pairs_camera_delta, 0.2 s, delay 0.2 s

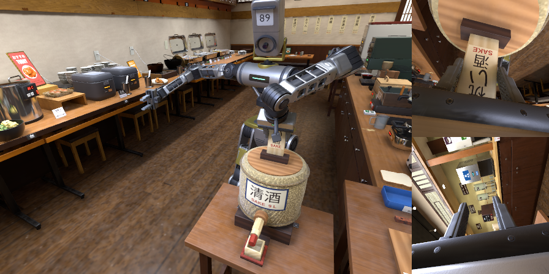R -347 -182 1206, -29 44 -85, 3 89 45, 42. L 250 -3 764, 28 51 81, -89 -18 42, 59. Base. Camera 1446, -3 -89 -45

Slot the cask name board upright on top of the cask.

R: position x=+0 y=+0 z=+0 | L: position x=+0 y=+9 z=+5 grip=-10 | base forward=+0 left=+0 turn_left=+0.0
